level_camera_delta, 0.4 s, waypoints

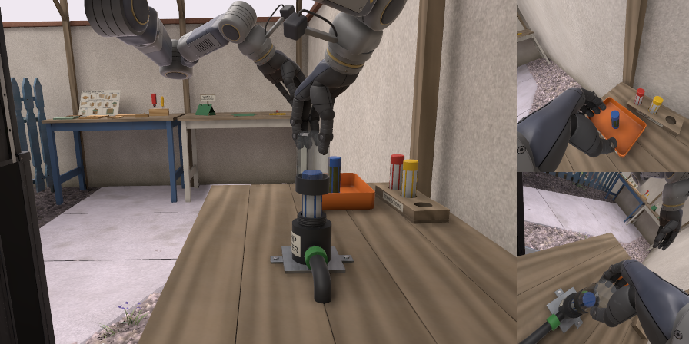R 88 98 657, -1 100 0, -42 -1 91, 46, tips 15 18 124, 21 79 126, 4 79 125, -12 73 121, -28 74 109. L 109 42 979, 44 87 -21, -43 0 -90, 56, tips 15 -12 124, 21 -82 125, 4 -82 125, -12 -83 122, -27 -85 109. Base. Camera 1156, 0 22 98, 100 2 0

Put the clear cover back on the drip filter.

R500534500500500499485t502530492i500482497m501489498r500500500l500500500 L500500500500500500499t500500500i500500500r500501500l500500499 B500500500
